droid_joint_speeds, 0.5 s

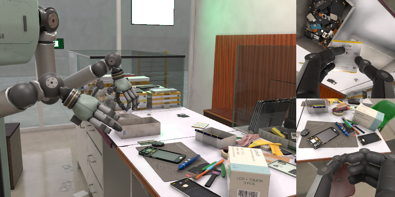R joints 4 6 -10 114 -37 -57 101, 599 -56 150, 72 40 -57, 60 -77 22, 0, tips 0 0 145, 23 11 108, 0 11 108, -23 11 108. L joints -7 3 19 130 -2 -108 -29, 417 385 102, 22 17 -96, -95 24 -18, 43, tips 0 29 144, 23 -10 142, 0 -31 148, -23 -31 148. Torso joints 747. Camera 1013 -813 417, -37 91 -20, 92 38 1

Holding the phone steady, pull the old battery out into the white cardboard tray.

[0.00, 0.00, 0.00, 0.00, 0.00, 0.00, 0.00, 1.00, 0.000, 0.000, 0.000, 0.000, 0.000, 0.000, 0.000, 0.000, 0.000, 0.000, 0.000, 0.000, 0.07, -0.25, 0.54, -0.01, 0.01, -0.11, -1.18, 0.78, 0.000, 0.000, 0.000, 0.000, 0.000, 0.000, 0.000, 0.000, 0.000, 0.000, 0.000, 0.000, 0.000]
